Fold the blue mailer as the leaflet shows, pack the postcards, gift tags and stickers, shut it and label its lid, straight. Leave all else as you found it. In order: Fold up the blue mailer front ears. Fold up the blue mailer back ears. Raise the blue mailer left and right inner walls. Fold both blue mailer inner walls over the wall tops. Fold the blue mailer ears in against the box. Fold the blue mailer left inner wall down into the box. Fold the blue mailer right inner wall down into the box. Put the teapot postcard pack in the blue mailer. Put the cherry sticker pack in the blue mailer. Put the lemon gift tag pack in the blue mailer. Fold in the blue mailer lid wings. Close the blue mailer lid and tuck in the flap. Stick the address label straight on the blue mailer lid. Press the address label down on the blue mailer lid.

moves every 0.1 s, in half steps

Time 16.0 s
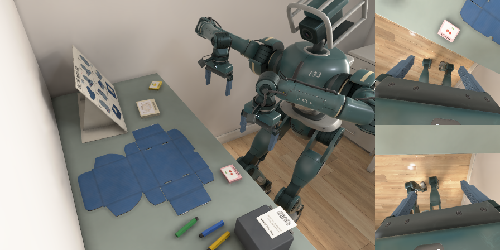C539 R530657507500600500437500577110e519616580 L557658424500600500436500577110e626615400

hold
R500496500 L500496500
R500488500e500488500 L500488500e500488500
R500478500e500476500 L500478500e500476500
R500468500e500466500 L500468500e500466500
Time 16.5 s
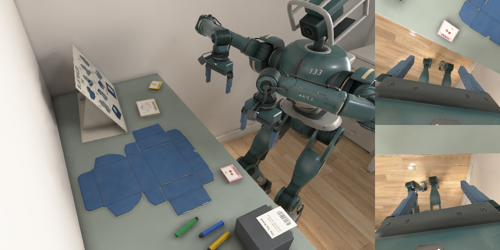C539 R530654507500600500437500577110e519613580 L557655424500600500436500577110e626612400

R500458500e500460500 L500458500e500460500
R500448500e502456499 L500448500e498454501
R500452500e500458500 L500452500e500458500
R500458500e500460500 L500458500e500460500
R500460500e500460500 L500460500e500460500
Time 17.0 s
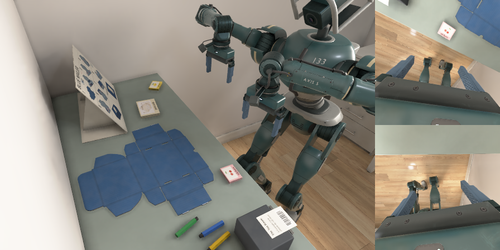C539 R530641507500600500437500577110e519602580 L557642424500600500436500577110e626601400

R500462500e500460500 L500462500e500460500
R500462500e500460500 L500462500e500460500
R500460500e500460500 L500460500e500460500
R500460500e500460500 L500460500e500460500
R500460500e500460500 L500460500e500460500
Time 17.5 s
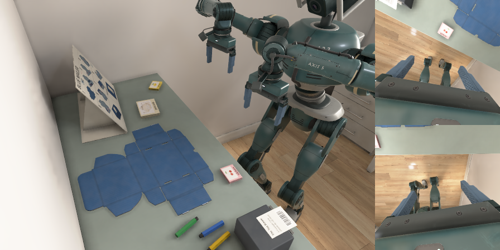C539 R530630507500600500437500577110e519591580 L557631424500600500436500577110e626590400

R500462500e500460500 L500462500e500460500
R500462500e500460500 L500462500e500460500
R500460500e500460500 L500460500e500460500
R500458500e500460500 L500458500e500460500
R500460500e500460500 L500460500e500460500
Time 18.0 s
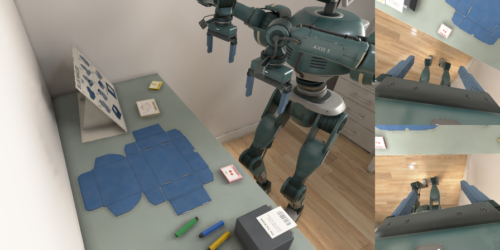C539 R530618507500600500437500577110e519579580 L557619424500600500436500577110e626578400

R500462500e500462500 L500462500e500462500
R500464500e500462500 L500464500e500462500
R500470500e498464501 L500470500e500464497
R500480500e498472501 L500480500e500472497
L500492500
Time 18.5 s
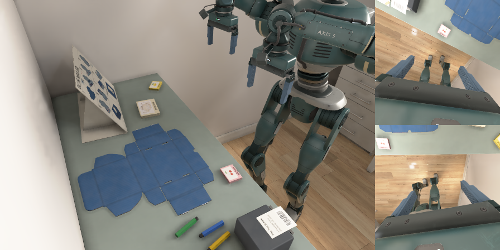C539 R530611507500600500437500577110e519570580 L557612424500600500436500577110e626568400

hold
R500498500
hold
hold
hold
B506497500
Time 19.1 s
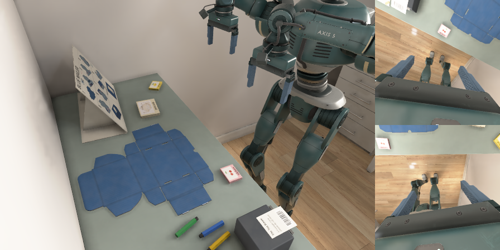C539 R530611507500600500437500577110e519570580 L557612424500600500436500577110e626568400

B516492500
B529486499
B539481499
B547477499
B553475499
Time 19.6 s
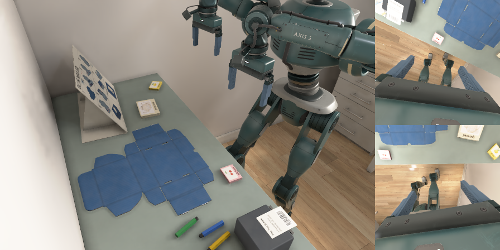C539 R515611503499600500437500577110e501569576 L542612421500600500436500577110e608568395

B555474499
B553474499
B549476499
B542479500
B533484500
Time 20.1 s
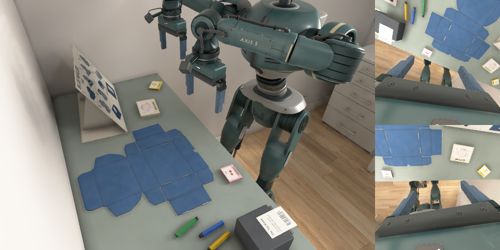C539 R481611495500600500437500578110e471569569 L507612413500600500436500577110e577568388

B522489500
B510495499
hold
hold
hold
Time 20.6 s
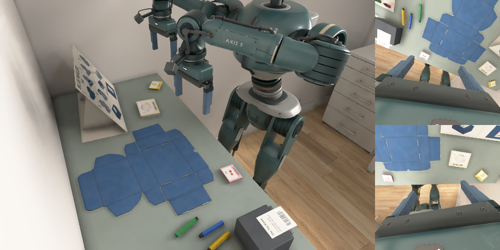C539 R475610494500600500437500578110e465569567 L501611412500600500436500577110e570568386

hold
hold
hold
hold
R502500499
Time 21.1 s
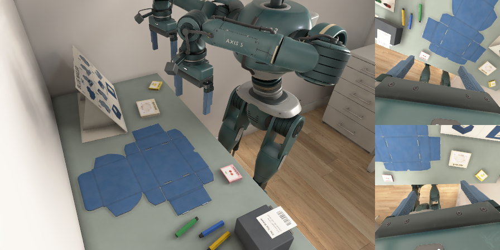C539 R475611494500600500437500578110e465569567 L501612412500600500436500577110e570568386

R508504497499504496500
R515506494497508490500
R524508489495512486500
R534510485494516482500
R543512481494520475500
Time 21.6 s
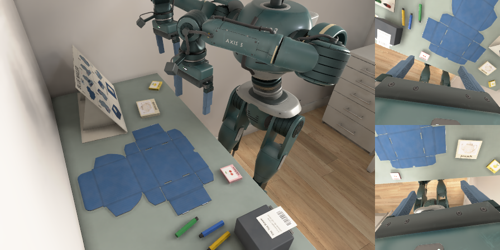C539 R481613491512599495447510584110e464571567 L501612412500600500436500577110e570568386

R551512478496526468500
R558508474497532462500
R566504471498538457500
R572498469502544452500
R574490465507548445500
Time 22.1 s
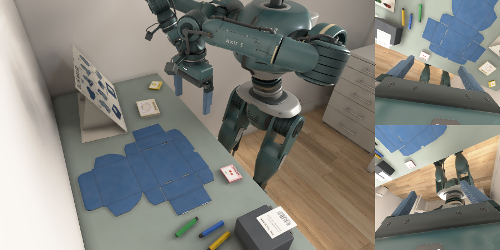C539 R499614483546587484487525596110e463575566 L501612412500600500436500577110e570568386

R573480461514552438500
R571470458519558431500
R563462454525560427500
R552456449533562421500
R538450444544564415500
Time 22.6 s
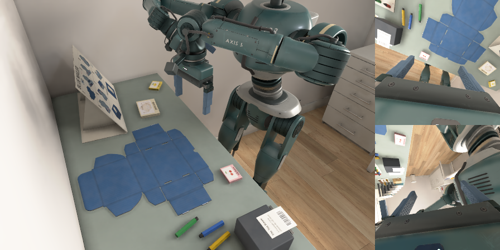C539 R516604470580548463548487587110e461580565 L501612412500600500436500577110e570568386

R519448439552566409500
R500452433557564406500
R481460430562562402500
R460472425568562397500
R444490424570562393500
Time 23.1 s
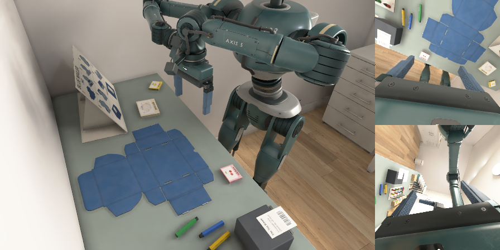C539 R511594451570505429530407522110e460586564 L501612411500600500436500577110e570568386

R428510426572562392500
R418532433572560392500
R416552443570560396500
R420570455568560400500
R426584470564560408500e495518484
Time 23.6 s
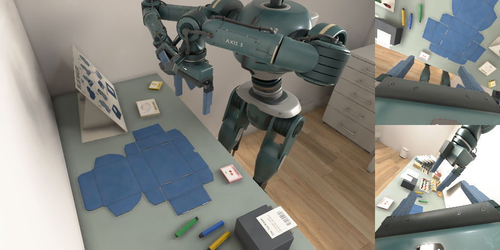C539 R490607435526514404432432472110e459590561 L501612411500600500436500577110e570568386

R436592488561560415500e496512481
R447594502559560422500e494508485
R459598518557558428500e494508482
R471600531554558435500e494508482
R480596544553558441500
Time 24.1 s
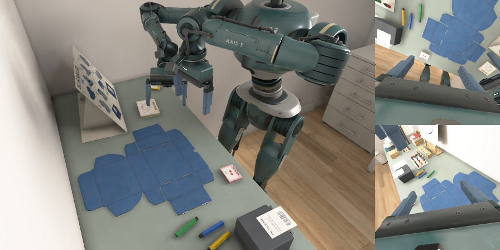C539 R478633439498556417400505506110e457593557 L501612411500600500436500577110e570568386

R492586553554556448500
R502578560553552454500
R507570567550550460500
R511558569548546467500
R515546568544542472500
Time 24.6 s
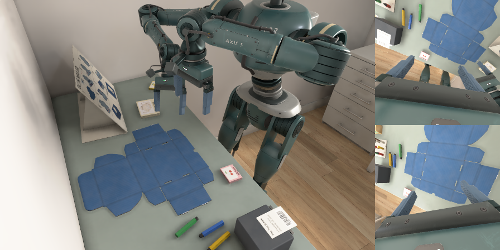C539 R479652455496587451420527554110e457595552 L501612411500600500436500577110e570568386

R518538564542538479500e496506488
R518530561538534484500e497510490
R516520555533530488500e499506488
R514514547530524490500e497502492
R512510540526518491500e498504494
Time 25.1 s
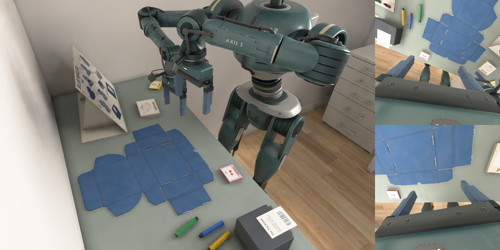C539 R484659472501599486447512584110e456596549 L501611412500600500436500577110e570568386

R509506533521514495500
R508504524515512497500
R506502515509508498500
hold
hold
hold
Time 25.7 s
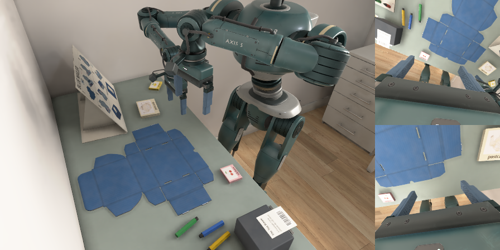C539 R486660476502600495454505589110e456596548 L501612411500600500436500577110e570569386

R497512500500500500488 L506540501500504500488
R493524498500500500475 L512580503501508502475
R492530496 L517600503503508500500e515544477
R494532495500500500474 L517606503503508500473e513542480
R494534495 L516610505501510502500
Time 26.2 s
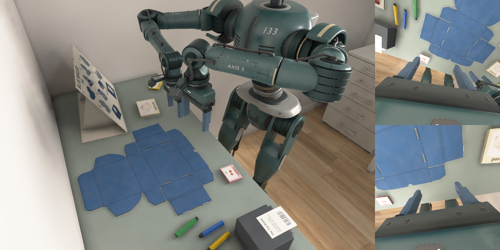C539 R484666476502600495455505589078e456599547 L504632412500600501441499581079e573578382

R492534496 L518612504502510503500
R492534496 L518614504504510502500
R492534496 L518614504503510500500e507552492
R492534496 L518610504501510502500e504548495
R493532498 L515606504501510502500e508552497
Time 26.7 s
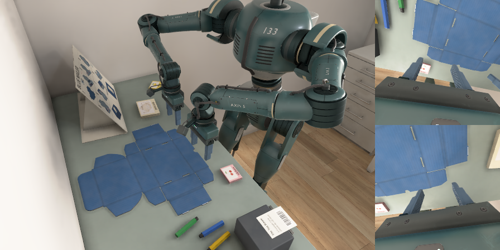C539 R482676475502600495454505589070e456603546 L509663413498600503449496586070e575593379

R496524498 L515592504501508502500e503546500
R496516498 L512574503501506502500e501534502
R496512498 L507548502501504502500
R497512500 L503524500
R499508498 L502510499
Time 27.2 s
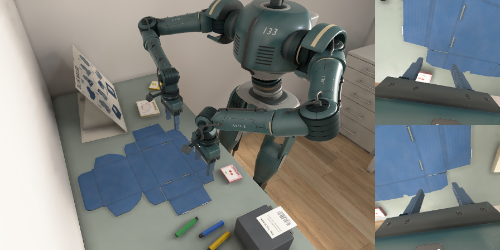C539 R481681474502600495455505589070e457605545 L512681414498600504454495589070e576602379

hold
hold
R500500500
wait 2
R500520500 L504524502
R499540498 L508548504
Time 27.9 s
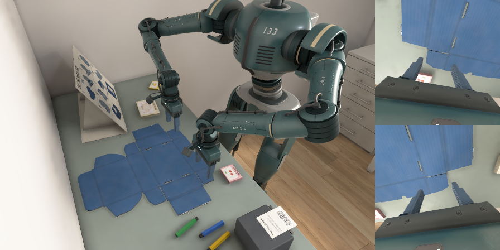C539 R481685474502600495455505589070e457607545 L512685414498600505454495589070e576603380

R499548498 L507554502
R500546500 L503548500
R500538500 L501536502500502500500
R500526500 L500524503
R502512496 L498514501
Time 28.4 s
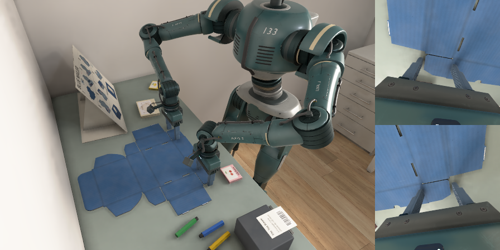C539 R481695474502600496454505589070e458612543 L513695415498600504454495589070e575609381

R504504492 L496508505
R504502489 L496508511
R504500489 L493506515
R502498493 L492504516
R502494493 L496502511
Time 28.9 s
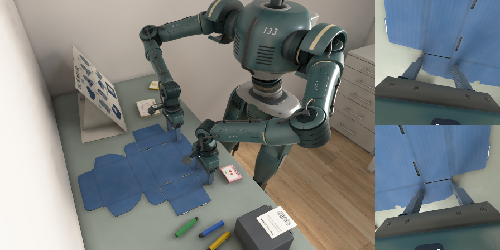C539 R481695472502600496455504589072e458613541 L512695416499600503454497589072e573610382

R502490493496500498500 L496496511505500504500
R502484493494498495500 L496488511508500504500
R504476492488498494500 L496478511513500508500e516488491
R506472491481500491500 L494472509519500509500
R507466490476500488500 L496466511524500512500
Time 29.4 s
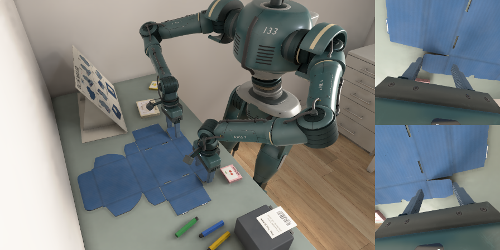C539 R481690472506599488455514588072e458611546 L512690416494599512454486588072e577608380

R506464488471500484486 L495464514529500516486
R509466486470500483500 L492464516532502516500
R511468482468500484475 L490468520532502516474
R517474470468498484500 L484474529531500515500
R522484459471498484481 L480482540529500516464
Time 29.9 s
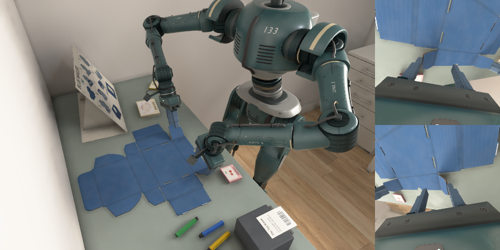C539 R483679469518591464458541581044e460608559 L511681418481592535457460581070e588609377

R526500454474498485500 L477496549528500514500
R525518457480498487500e499518486 L473512557526502511500
R523534461490500490500 L471534561
R521544465 L473554555510502503500
R517528463 L478544541
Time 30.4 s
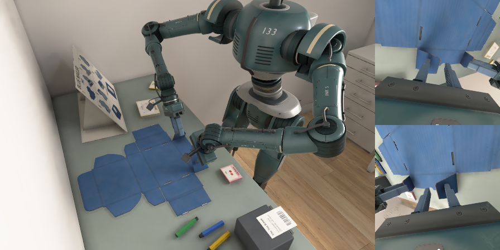C539 R489683457524585454461552576036e459613554 L504684431477585547461448576036e584615379

R517524473 L489526528e478512511
R510526483 L494524519
R503524490 L494522512
R502518493 L496518505
R503510498 L500510503
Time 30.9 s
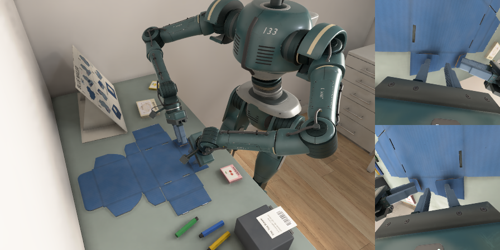C539 R491689454524585453461553576036e460617548 L503689434476585547461447575036e581618381

R500492500502500503500 L500492500496500498500
R498472504506500505509 L500474497492500496508
R493454510512500506500 L504454489489500496500
R484444519516500508530e489458498 L507442475484500492529
R457438519522500513500e487448490 L490438453476498491500
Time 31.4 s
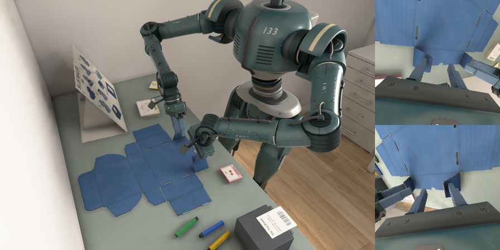C539 R488678457519591462458542581058e458612548 L503679430480591537458458581057e580611380

R423444514528502521500e487446480 L467442432467498489500
R398464500523502525500 L442464418466498495500
R384488491518504524500 L425486411470496500500
R382504488515504524500 L420504412472496503500e447490526
R388514486511502522500 L424516417475498503500e444498532
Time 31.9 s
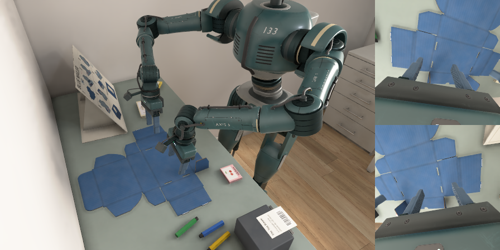C539 R459672456497598480455516588070e456602541 L486673408482598509455483588070e567601384

R405534486509502518500 L433534430480498503500e451512534
R422552485506502515500 L444552444484498505500e452528536
R432560485505500514500 L449562451485500503500
R440558490504500512500 L456560458488500504500
R462536493 L471538474492500503500
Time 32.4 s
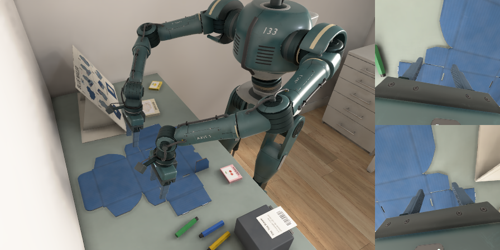C539 R439686453485598486454506589070e457607531 L472686393480598496454494589070e555608394

R488514497500500503500 L488516491
hold
hold
hold
hold
R500522500 L500520497
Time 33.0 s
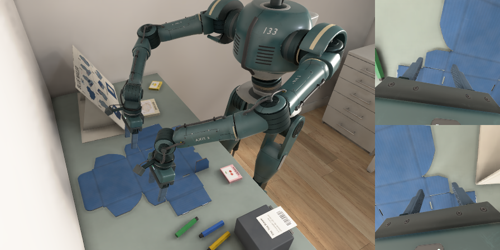C539 R439686452484598486454506589070e457608531 L471687393480598495454495589070e553610396

R503540500500502500500e503510488 L500540497
R503540500e504514489 L500540497
R499524498e504512492 L500526500
R502514499 L498512504
R505506494 L496506508
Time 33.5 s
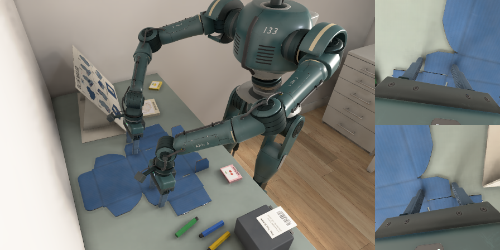C539 R439694452484598486455505589070e458611528 L471694392480598495454495589071e552614399

R504502489 L495506514
R507502485 L493506518501502502500
R504500489 L493504518
R502498493 L496502511
R502492493 L496496511506500501500
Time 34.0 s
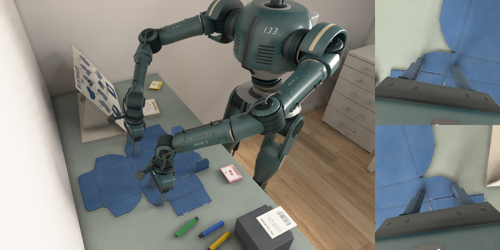C539 R440694451484598487455505589071e459612527 L470694393480598494454496589072e551614399

R504484492495500496500 L496488511508500504500
R505476494488500494500 L496478511512502506500
R507472492481498491500 L496472511517502510500
R507468490476498488500 L495468514524500512500
R506464488472500486487 L493466515530500513486
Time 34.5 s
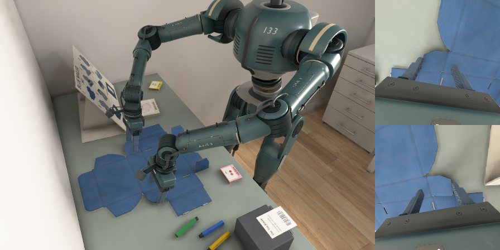C539 R440688450489596476455517588071e457610534 L470689394474596505455484588072e556613395

R509464486469500485500 L493466518531500515500
R512468479468500484478 L489470523532500516478
R518476467470498483500 L485478536532502516500
R525488457471498484484 L478490548531502515484e507516500
R527506453474500485500 L475506553528502511500
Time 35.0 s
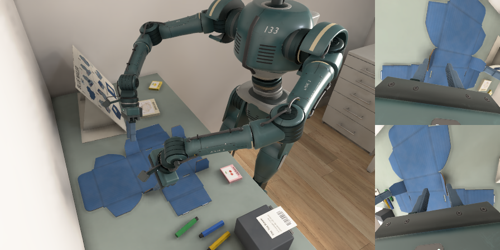C539 R442677446500588452459543580038e457610543 L468678397461588527459457580038e561613390

R524522455480500487500e504522489 L475522553523502508500
R523538461491498492500 L477540549
R521548465 L480552544
R516526461 L479530538504500502500
R515524474 L489524528
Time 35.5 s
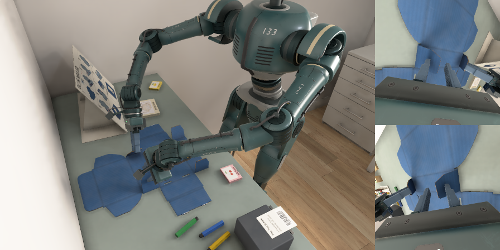C539 R447683435505583445461552576037e459616536 L462684409458583536461447576036e557619396

R510526483 L493526520
R504524489 L493524510
R502518496 L496518505
R502512499 L500510503498500501500
R500492500501500502500 L500492500496500498500
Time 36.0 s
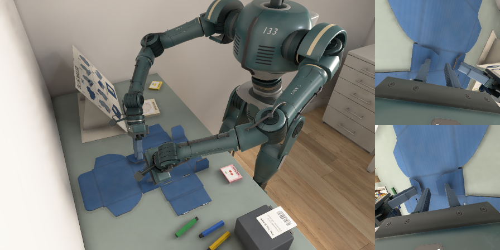C539 R449689432505583445461553576036e460619533 L461689412458583537461447576036e555622399

R497472502508500504508 L502472496492500496508
R493454510512500506500 L506454488489500496500
R491444522516500508533e486452505 L513444478484500492532
R490440544528500511500 L529440466474502482500e501432474
R493444568541498512500 L548444457468504474500e505426476
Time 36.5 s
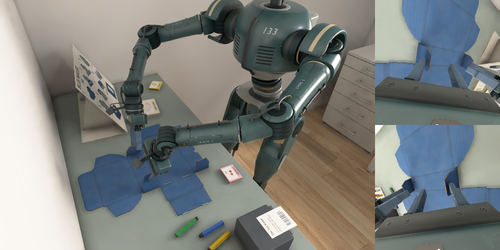C539 R447676438499591458458538582062e457608534 L465677408466591524458462583062e556611393

R502468590542496506500 L573466451471504471500e519442471
R513494605536496498500 L591496448479504471500e533464468
R517516607529496496500 L595516450485504473500e539482469
R517528604524498495500 L593528451491502477500e543494471
R516536600521498495500 L588536455493502480500e541502475
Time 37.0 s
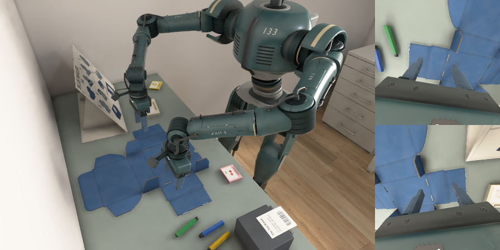C539 R450675465499599487455511589070e456601544 L488676394490599506455490589070e565601385

R515542588518498494500 L579544459494502485500e539506479
R510550557512500496500 L551550475496500491500
R505550526 L523550488498500494500
R502534509503500500500 L506534495
R500514503 L502514499
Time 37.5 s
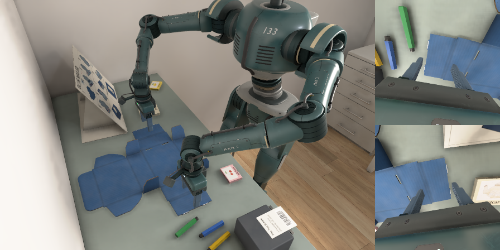C539 R452687478502600497455504589070e457605550 L500687388499600503455497589070e570605383

hold
R500500500
hold
L500500500
R500502500 L500504500
R500520500499500498500 L503520500503500500500
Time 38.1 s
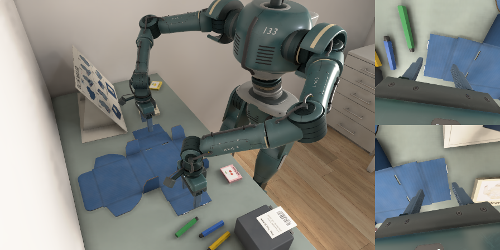C539 R452687479501600497455503589070e457605550 L500688388498600503455497589070e570606383

R497536500496500498500 L503536500
R497536500 L500536500501500502500
R500526500 L500526503
R503514498 L498512504
R504504492 L498508507
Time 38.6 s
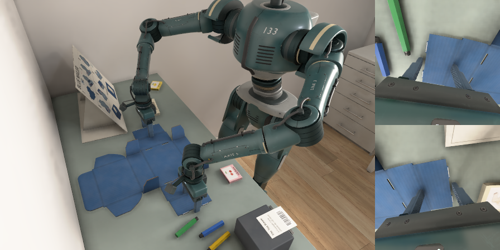C539 R452695478502600495455505589070e458609549 L500695388498600504455496589071e570610384

R504502489 L494508512
R506502488 L492506516503500500500
R503500490 L493504515
R502498493 L496502511
R501492494496498498500 L496496511505500504500
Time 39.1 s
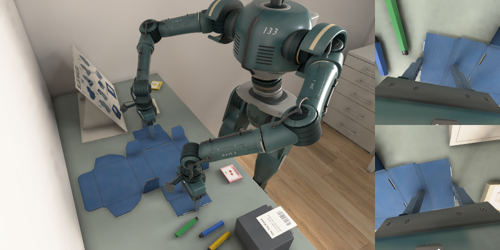C539 R453695477502600496455504589071e457609547 L500695389499600503454497589072e569610384

R501484494495498496500 L496490511508500504500
R504476492488500494500 L496480511512502506500
R506472491481500491500 L496472511517502510500
R506468491476500488500 L494466512524500512500
R508464487475500486500 L493464515528500514500
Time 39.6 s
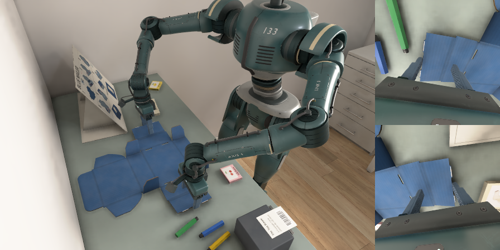C539 R453689477508599485456517588072e458607554 L500689390493599514455484588072e574609382

R511464482481500491500 L490466520520500510500e516490491
R512466476e498488501 L487468527
R516472471495498496500e495486486 L484470532504502502500
R518478467 L482476536
R518486464 L480484540
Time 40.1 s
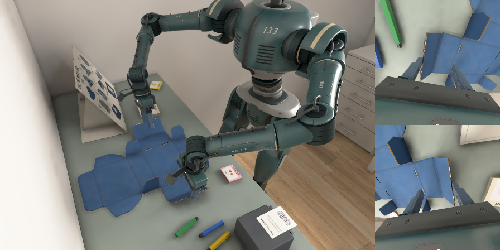C539 R455680472511597478456525586071e458604555 L497680394489597521455476586072e575605381

R520494463 L479492543
R520502463491498494500 L479502543511502504500
R518508467483500490485 L481510539519502509485
R516514471475500486500 L484518532527502513500
R513520478473500483477 L488524524531500515475
